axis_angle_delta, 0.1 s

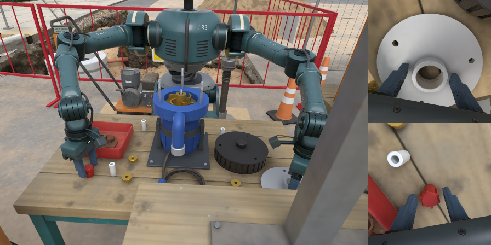R 585 -282 749, 0 -1 -100, 97 -26 0, 45. L 605 341 744, 0 0 -100, -86 50 0, 72. Base. Camera 1110 24 1260, -85 -2 -53, -4 100 3

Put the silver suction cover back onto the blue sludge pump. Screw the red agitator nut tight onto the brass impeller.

right position: 0.0 0.0 -0.1; rotation: 0.18 -0.95 -0.25 0.1; gripper: 0.8
left position: 0.0 0.0 -0.1; gripper: 3.2
base: 0.0 0.0 0.0
